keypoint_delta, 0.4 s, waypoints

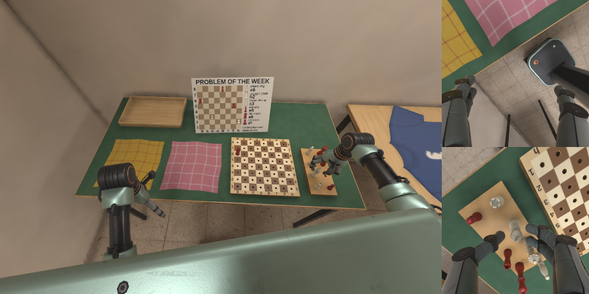R 452 737 349, -6 100 3, -84 -7 54, 34, tips 0 -26 145, 12 25 146, -12 25 146. L -274 671 186, 0 100 0, 80 0 -61, 126, tips 0 75 145, 12 -74 147, -12 -74 147. Base. Head -9 57. Camera 829, 0 84 54, 100 0 0

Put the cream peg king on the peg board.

R499509500498500503505501498t500504500i500496500m500497500 L500500500 B500500500
